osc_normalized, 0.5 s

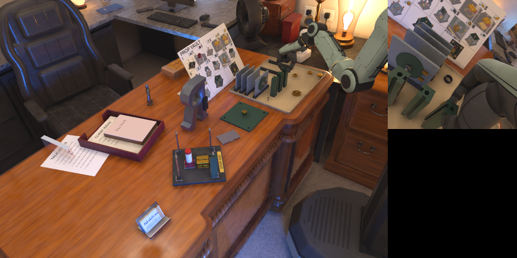R 472 -394 114, 0 0 -100, 95 -30 0, 8, tips 19 38 148, 21 76 149, 8 53 83, -13 49 74. Base. Camera 272 1117 983, 35 -68 -65, -91 -40 -8

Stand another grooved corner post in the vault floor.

[0.000, 0.000, 0.101, 0.000, 0.000, 0.000, 1.00, 0.000, 0.000, 0.000, 0.000, 0.000, 0.000, 0.001, 0.001, -0.037, 0.000, 0.012, -0.024, 0.000, 0.000, 0.000]
